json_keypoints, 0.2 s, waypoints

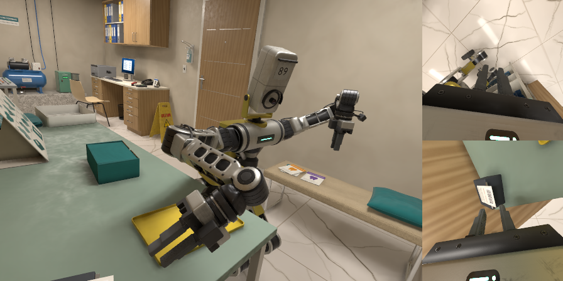R 406 -663 137, -23 -79 -57, 16 55 -82, 30. L 330 190 193, 1 0 -100, 71 -70 1, 20. Base. Camera 708 -829 476, -72 62 -31, 62 78 10
{"right": {"points": [433.8, -568.1, 205.8, 402.2, -676.3, 157.7, 410.2, -648.7, 116.5]}, "left": {"points": [328.9, 189.6, 312.6, 344.2, 175.4, 192.7, 315.6, 203.7, 192.5]}, "base": [0.0, 0.0, 0.000]}

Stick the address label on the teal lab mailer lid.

{"right": {"points": [433.2, -581.8, 164.8, 399.3, -695.3, 133.4, 405.6, -673.7, 88.5]}, "left": {"points": [329.0, 189.5, 312.6, 344.2, 175.3, 192.7, 315.6, 203.6, 192.5]}, "base": [-0.3, 0.2, 0.000]}
